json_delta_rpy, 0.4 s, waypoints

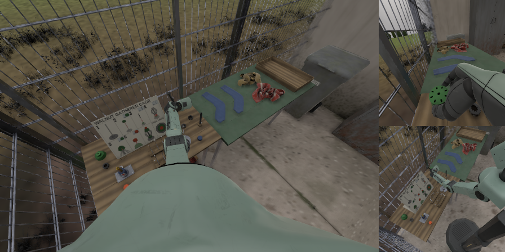R 878 -39 109, 69 13 -72, 18 -98 0, 31, tips 20 22 149, 20 92 150, 8 52 78, -13 50 70. Base. Camera 101 -7 918, 55 -6 -83, -10 -99 0

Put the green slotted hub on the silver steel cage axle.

{"arm": {"position": {"x": -0.3, "y": 0.1, "z": 39.5}, "rotation": {"roll": -0.4, "pitch": 0.5, "yaw": 0.0}, "grip": 0.16, "thumb": {"thumb_x": 1.8, "thumb_y": 25.4, "thumb_z": -5.4}, "index": {"index_x": 3.1, "index_y": -25.1, "index_z": -5.4}, "middle": {"middle_x": 0.0, "middle_y": 1.0, "middle_z": -2.2}, "ring": {"ring_x": 0.0, "ring_y": 1.3, "ring_z": -2.7}}, "base": {"forward": 0.3, "left": 0.0, "turn_left": 0.0}}
